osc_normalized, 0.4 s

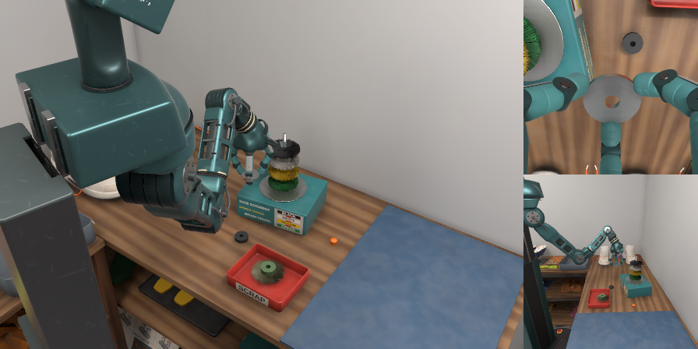R 467 286 994, 0 1 -100, -99 17 0, 41, tips 0 -29 152, 25 15 152, -25 14 152. Base. Camera -193 -639 1839, 48 64 -60, 80 -60 0

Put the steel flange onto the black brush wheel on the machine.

[0.215, 0.045, 0.500, 0.003, -0.001, -0.044, 0.64, 0.000, 0.000, 0.000, 0.000, 0.000, 0.000, 0.000, 0.000, 0.000, 0.000, 0.000, 0.000]
